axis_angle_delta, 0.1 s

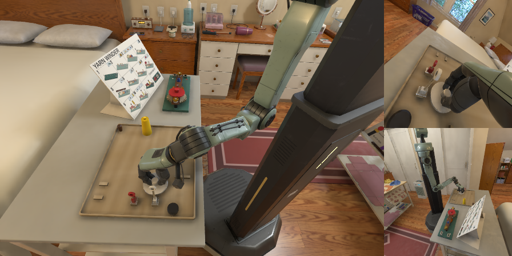R 56 467 39, 0 0 -100, 68 73 0, 17, tips 20 39 148, 31 76 150, 8 75 149, -13 49 75. Base. Camera -282 526 630, 62 -35 -70, -45 -89 5

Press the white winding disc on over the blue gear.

position: 0.0 0.0 1.2; rotation: -1.00 0.00 -0.09 0.1; gripper: 0.2; thumb: 0.1 1.6 -0.5; index: -0.1 -0.8 -0.2; middle: 0.0 -0.9 -0.3; ring: 0.0 0.0 -0.3
base: 0.0 0.0 0.0
